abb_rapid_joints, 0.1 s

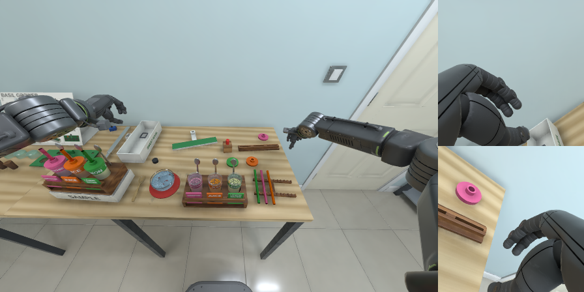R joints 95 48 -114 74 67 -46 57, 658 -345 129, 1 0 -100, 96 -26 1, 42, tips 13 12 105, 20 66 105, 5 67 105, -9 34 55, -18 33 50. L joints 122 81 -112 124 44 -50 63, 544 319 349, 52 0 -85, -85 -1 -52, 20, tips 12 -23 105, 20 -56 105, 5 -56 105, -8 -34 56, -18 -33 50. Torso joints 774. Base. Head 0 43. Camera 131 -1 600, 73 0 -68, 0 -100 0
T_ROB_R: MoveAbsJ [95.2,47.6,-114.3,74.2,66.7,-45.7,57.5], vmax, fine, tool0;
T_ROB_R: g_MoveTo 42.0;
T_ROB_R: Set_thumb [12.8,12.0,104.8];
T_ROB_R: Set_index [20.2,66.3,105.5];
T_ROB_R: Set_middle [5.0,66.8,105.1];
T_ROB_R: Set_ring [-8.6,34.1,55.4];
T_ROB_R: Set_little [-18.2,32.8,49.9];
T_ROB_L: MoveAbsJ [121.9,80.8,-111.5,124.2,44.1,-50.1,62.7], vmax, fine, tool0;
T_ROB_L: g_MoveTo 20.4;
T_ROB_L: Set_thumb [12.5,-22.7,104.8];
T_ROB_L: Set_index [19.9,-55.9,105.4];
T_ROB_L: Set_middle [5.1,-55.5,104.9];
T_ROB_L: Set_ring [-8.2,-34.1,55.5];
T_ROB_L: Set_little [-18.0,-33.1,49.9];
Set_torso [774.4];
Set_base [0.0,0.0,0.0];
Set_head [0.1,43.0];

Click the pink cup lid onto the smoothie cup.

T_ROB_R: MoveAbsJ [94.8,46.9,-114.2,73.1,67.3,-45.5,56.9], vmax, fine, tool0;
T_ROB_R: Set_thumb [12.9,11.8,104.8];
T_ROB_R: Set_index [20.3,66.2,105.5];
T_ROB_R: Set_middle [5.0,66.9,105.0];
T_ROB_R: Set_ring [-8.6,34.2,55.4];
T_ROB_R: Set_little [-17.9,32.8,49.9];
T_ROB_L: MoveAbsJ [121.6,80.3,-111.7,123.5,44.0,-49.7,62.8], vmax, fine, tool0;
T_ROB_L: g_MoveTo 20.8;
T_ROB_L: Set_thumb [12.5,-22.8,104.8];
T_ROB_L: Set_index [20.1,-56.2,105.4];
T_ROB_L: Set_middle [5.1,-55.6,104.9];
T_ROB_L: Set_ring [-8.2,-34.3,55.8];
T_ROB_L: Set_little [-17.3,-32.3,49.1];
Set_base [25.0,5.6,0.0];
Set_head [0.2,43.0];
